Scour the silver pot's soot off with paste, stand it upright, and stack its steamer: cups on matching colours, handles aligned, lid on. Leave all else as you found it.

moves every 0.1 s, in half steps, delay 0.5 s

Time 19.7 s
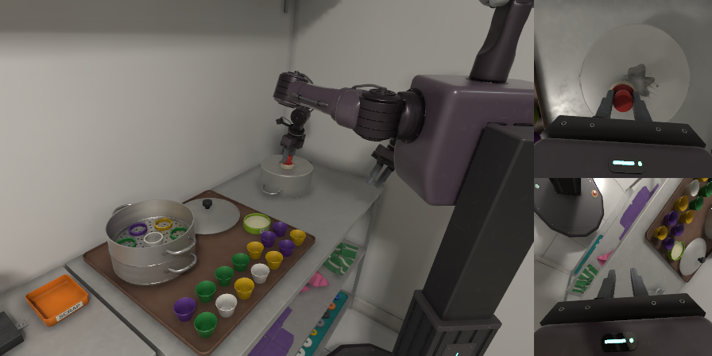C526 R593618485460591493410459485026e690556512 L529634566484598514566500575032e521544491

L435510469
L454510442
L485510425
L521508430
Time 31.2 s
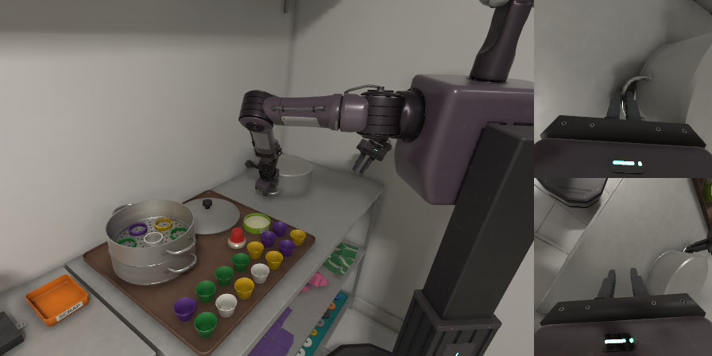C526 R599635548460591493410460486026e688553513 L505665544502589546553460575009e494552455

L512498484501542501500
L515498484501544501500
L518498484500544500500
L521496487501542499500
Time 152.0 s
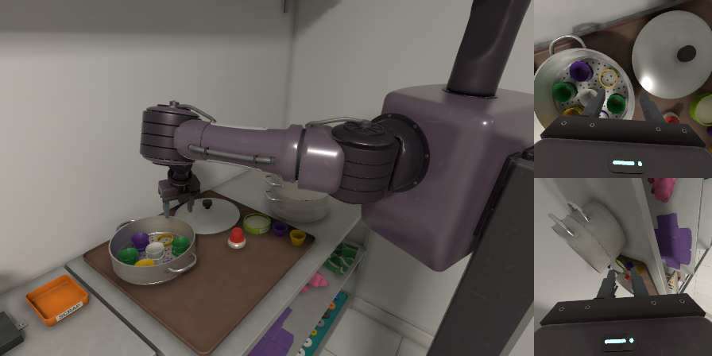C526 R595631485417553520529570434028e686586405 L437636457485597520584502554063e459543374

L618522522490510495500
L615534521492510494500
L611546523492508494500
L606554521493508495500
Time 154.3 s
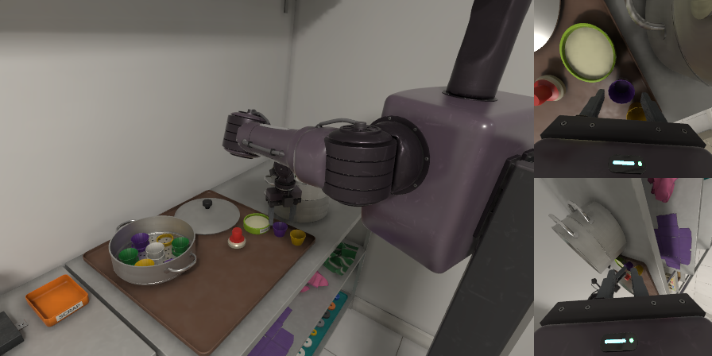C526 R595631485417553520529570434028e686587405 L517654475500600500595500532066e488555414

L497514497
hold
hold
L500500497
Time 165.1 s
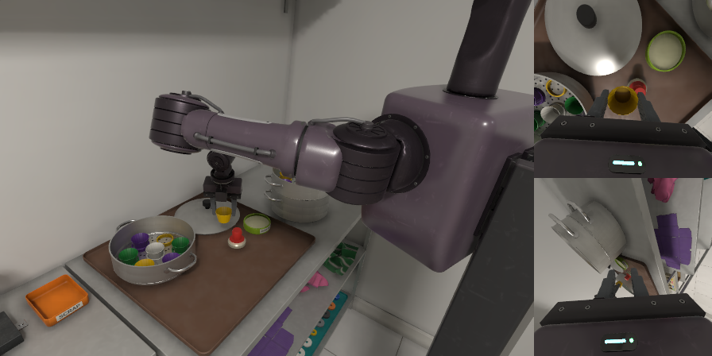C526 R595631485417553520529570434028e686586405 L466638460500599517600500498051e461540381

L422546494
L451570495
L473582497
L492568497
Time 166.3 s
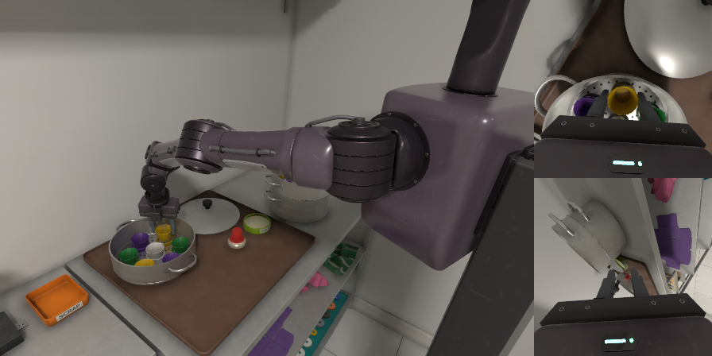C526 R595631485417553520529570434028e686585405 L422656457500599517600500498051e469555393

L502498496
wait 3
L503506497
L506512500
L504514502
L501512499500500500513
L502508496
hold
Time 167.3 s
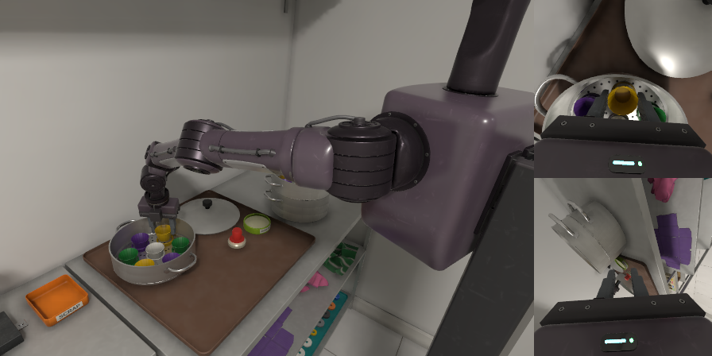C526 R595631485417553520529570434028e686585405 L421656457500599517600500499051e469555393

hold
L503494497
L503480497
L503462497
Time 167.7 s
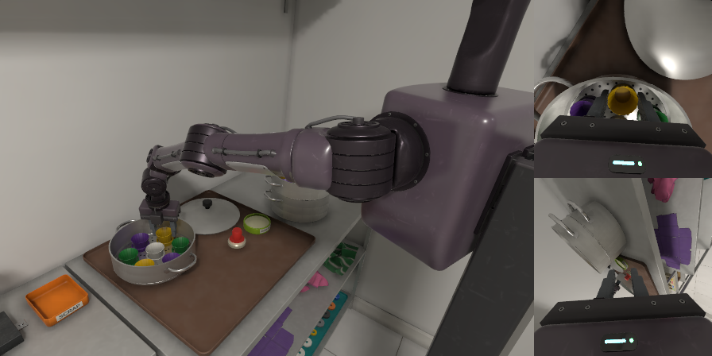C526 R595631485417553520529570434028e686585405 L422660457500599517600500499051e471558395

L503438495500498500500
L504424496501494499494
L510426499501486499500
L514440501501476501480
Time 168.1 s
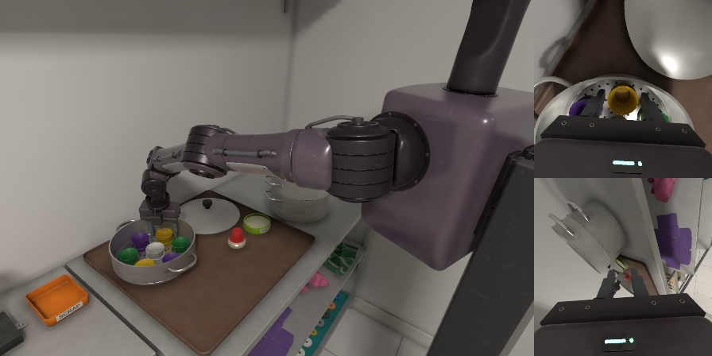C526 R595631485417553520529570434028e686585405 L422659457500599517600500499064e470557394

L520458504503464503500
L524474506504456502473
L526488509504450502500
L528498507504446502500
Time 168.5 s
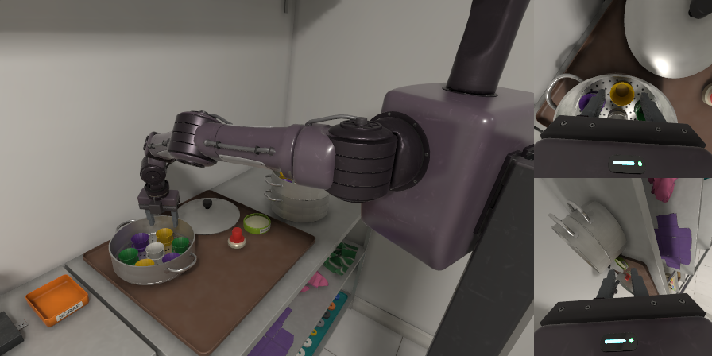C526 R595631485417553520529570434028e686585405 L422645457499598518600500502064e464547387

L529508506504446502500
L529516506504446502500
L527524506504450502500
L524524506504456502500
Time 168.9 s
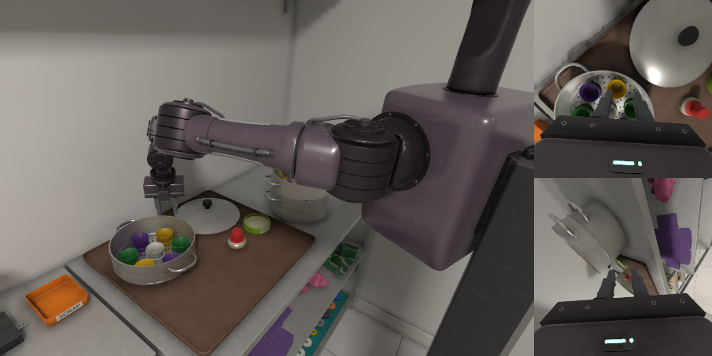C526 R595631485417553520529570434028e686585405 L426637459492598519595501531031e462544381

L518518503504466502500
L511510501503478500500
L506504498500490500500
hold
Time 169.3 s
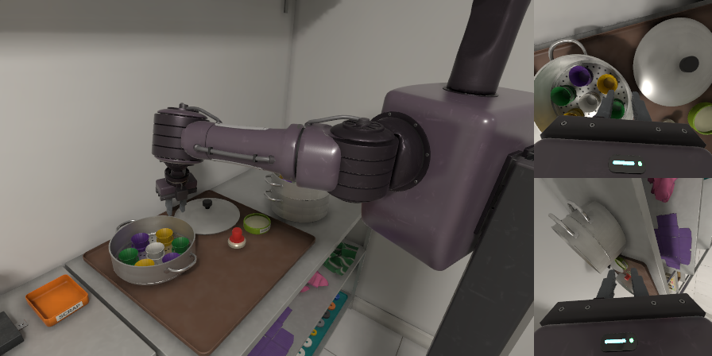C526 R595631485417553520529570434028e686585405 L432639460484597517578501563031e462546381

L501500499500500500500
hold
L500500497500500500496
L500514497
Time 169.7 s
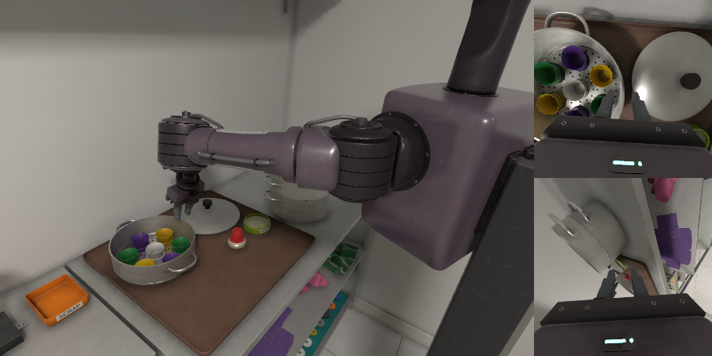C526 R595631485417553520529570434028e686585405 L436644462479597515558500582031e463550383

L499532499500498500493
L499544499
L500548500501498501500
L499542499
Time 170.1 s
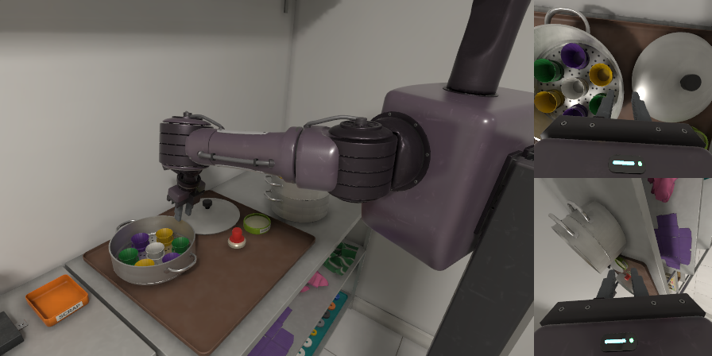C526 R595631485417553520529570434028e686585405 L436644462479597515557500582031e463550383

L499530499500500500476
L501514499
L502504496
hold
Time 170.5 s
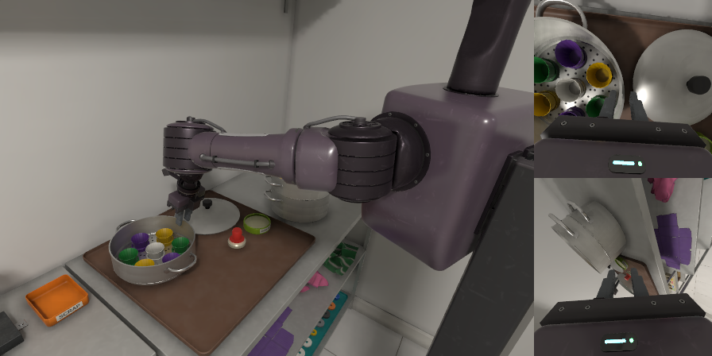C526 R595631485417553520529570434028e686585405 L435650462479597514556500583024e464553385

L502500496
L502486496e497488503
L502466496
L500440497
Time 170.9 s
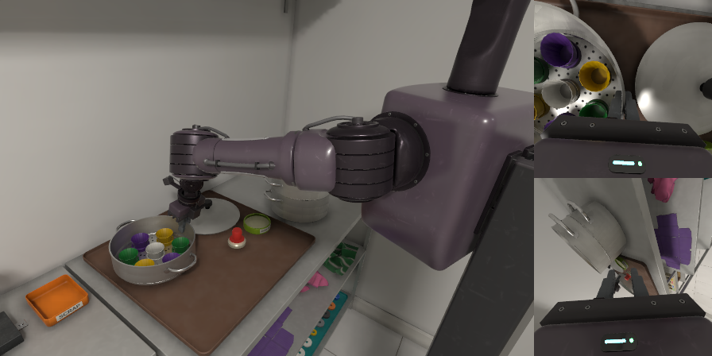C526 R595631485417553520529570434028e686585405 L435657462479597514556500583005e466557387

L507420499499502501500
L517408504499510501500
L528406510499516501500
L540420512497522503500
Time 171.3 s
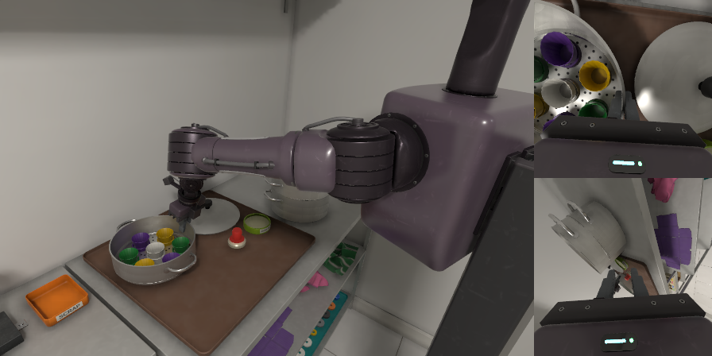C526 R595631485417553520529570434028e686586405 L435655462479597515556499583005e464555386

L549440516497528503500
L558458521499532501500
L567470524499536501500
L571478523499538501500
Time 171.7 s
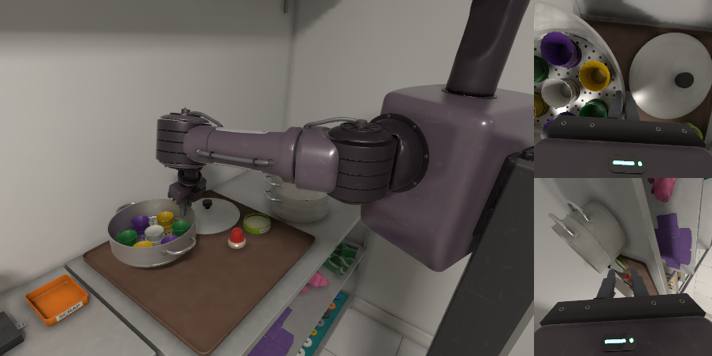C526 R595631485417553520529570434028e686586405 L438639463480597517560499580005e462548382

L571480523499540501500e511484525
L569480524500540503500e511486525
L568480523500538503500e513488526
L570482521500538503500e514490528
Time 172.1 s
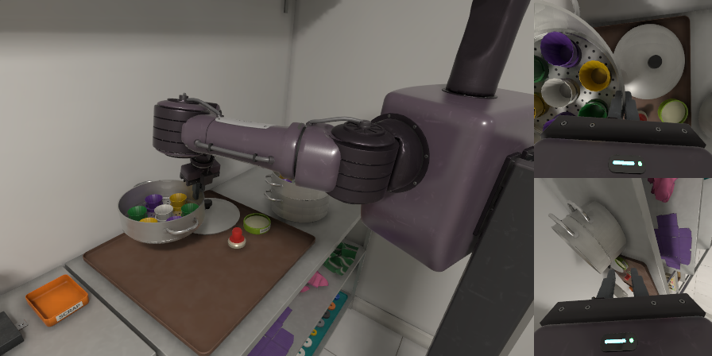C526 R595631485417553520529570434028e686586405 L451627469485597521579499562005e462541382

L570482521498538504500e516488531
L569480524498538504500e519486534
L569478524500538503500e520490535
L570480521500538503500e521490532
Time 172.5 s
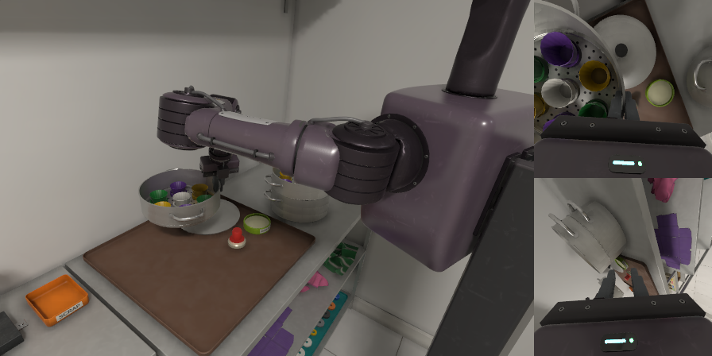C526 R595631485417553520529570434028e686586405 L465623474491597525592499538005e463539385

L568482520500538503500e525488537
L568482520500538503500e526486536
L568478523501538504500e528484534
L568480523501538504500e532490539
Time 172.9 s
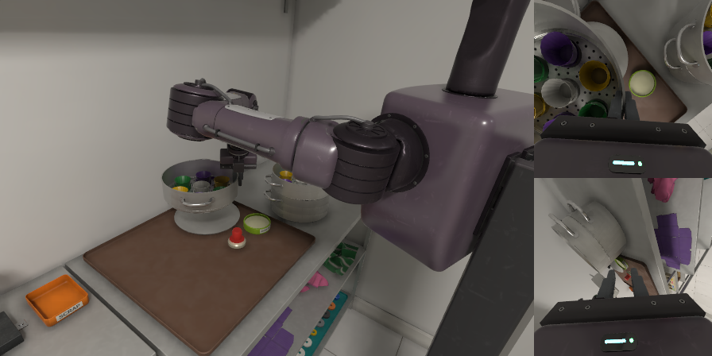C526 R595631485417553520529570434028e686586405 L480620480498597526600500509005e466537390

L568480523503538503500e533488537
L568480520501538501500e536488538
L567480518500538503500e539488538
L567480521503538503500e544482538
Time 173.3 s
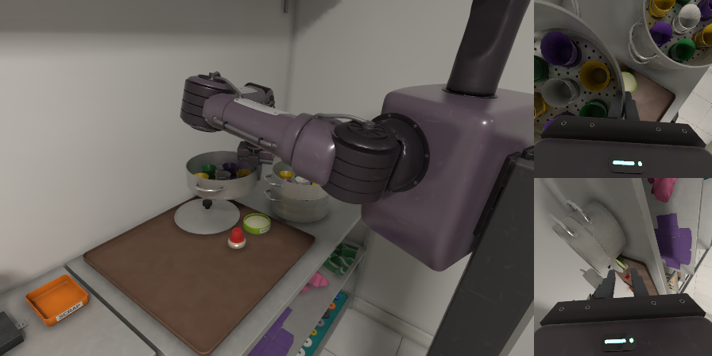C526 R595631485417553520529570434028e686586405 L496617485506597525598500479005e470535397

L567480521503538503500
L567480521503538503500
L565480520504536502500
L564482518504536502500
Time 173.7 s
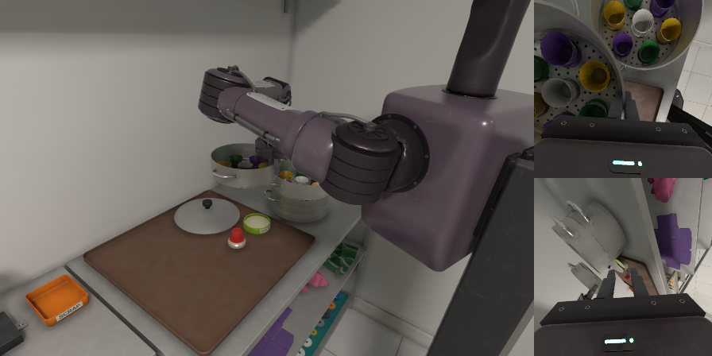C526 R595631485417553520529570434028e686586405 L511613491513597522587499451005e477532405

L560480517503534503500
L550486514503530503500
L540494512504524502500
L528510507504516502500
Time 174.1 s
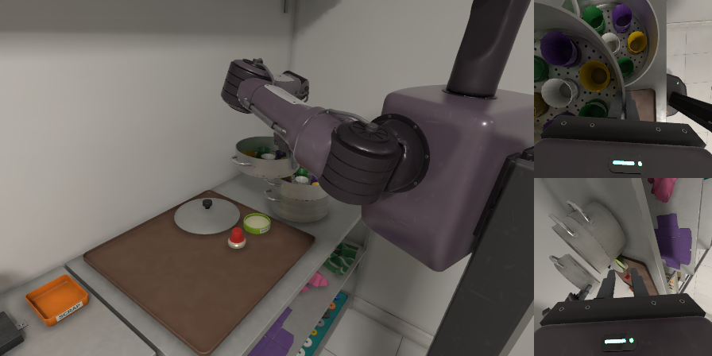C526 R595631485417553520529570434028e686586405 L529609497520597516566499425005e490528416

L517524504504510502500
L508528501
L501522499504502502500
L499512499
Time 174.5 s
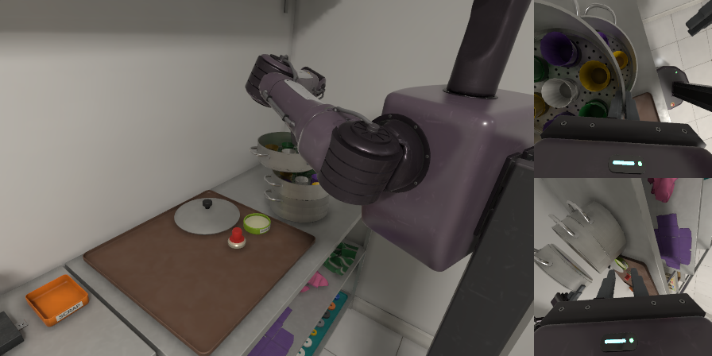C526 R595631485417553520529570434028e686586405 L540607501522597511548499412005e500527421

L500502497
L500498497503500500500
hold
hold
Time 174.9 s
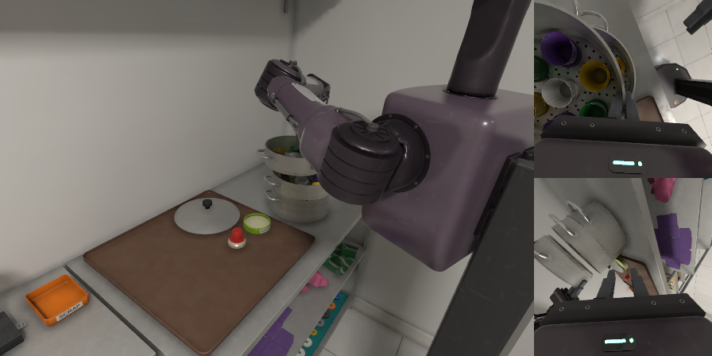C526 R595631485417553520529570434028e686586405 L543613502523597510541500409005e505530423

hold
hold
hold
L497494497
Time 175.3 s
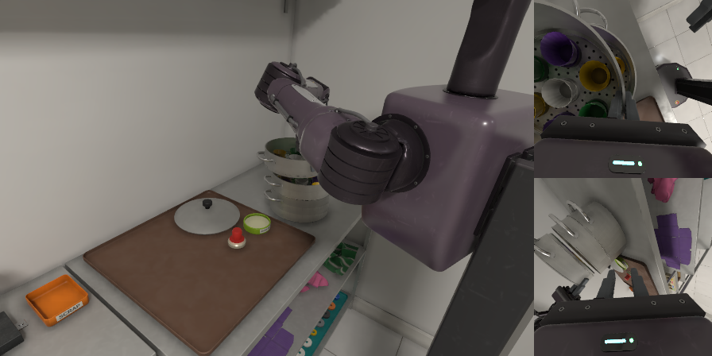C526 R595631485417553520529570434028e686586405 L543614502523597510541500409005e505530424

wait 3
L507498493505498503500
L519500488505498506500
L526504485505500506500
L526508485507500507500
L522512486
L516510488
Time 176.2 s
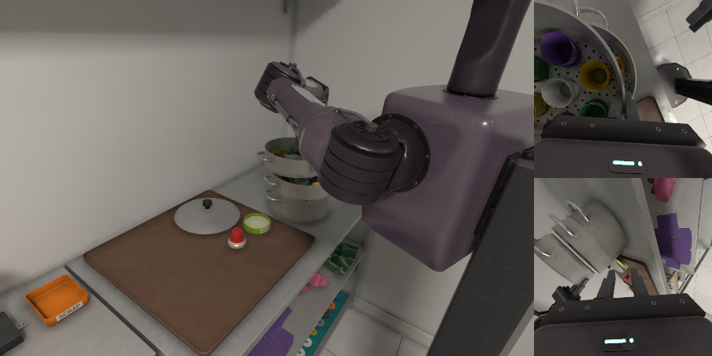C526 R595631485417553520529570434028e686586405 L543614502523597511541500409005e505530424

L512506492
L510502494
L507502493
L506502492
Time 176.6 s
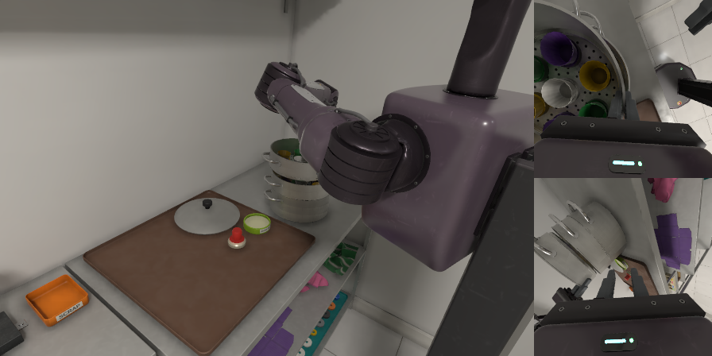C526 R595631485417553520529570434028e686586405 L549616500519597513542504409005e505530424

L502502496501500499500
L496502498500500494500
L494502500500500494500
L494504500499500496519
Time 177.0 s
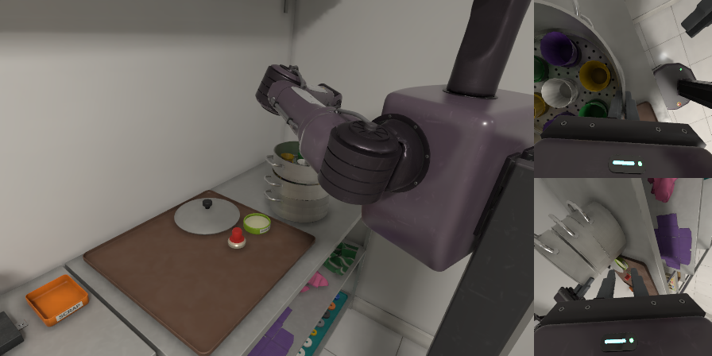C526 R595631485417553520529570434028e686586405 L552619498519597513542504409005e505532424

L497502500500500497500
hold
hold
hold
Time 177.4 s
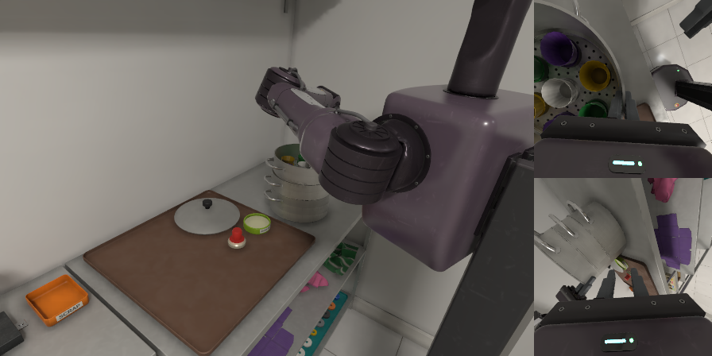C526 R595631485417553520529570434028e686586405 L552620498522597511542501409005e505533424

hold
L500498494
Le508482501
Le514470501
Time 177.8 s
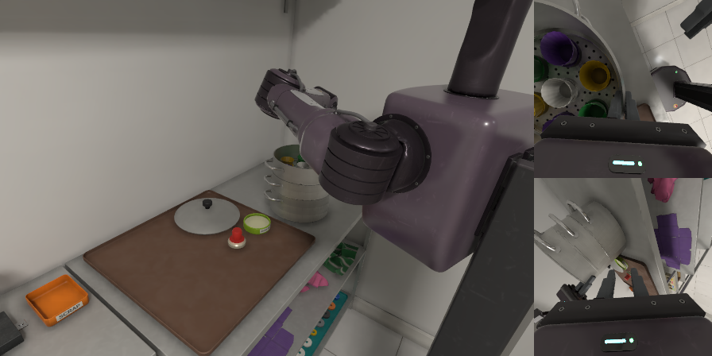C526 R595631485417553520529570434028e686586405 L552620498523597511542500409013e505534424

Le516466500
Le521464500
L497496497e521468500
L497478497e513470497
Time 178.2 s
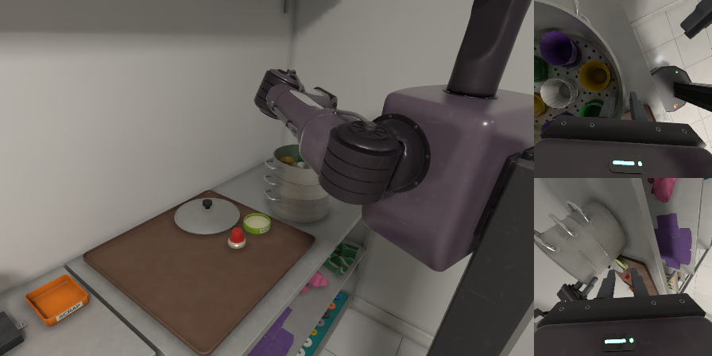C526 R595631485417553520529570434028e686586405 L552621499524597511542500409024e505534424

L499456496e506472495
L499428496
L499402496
L499382496
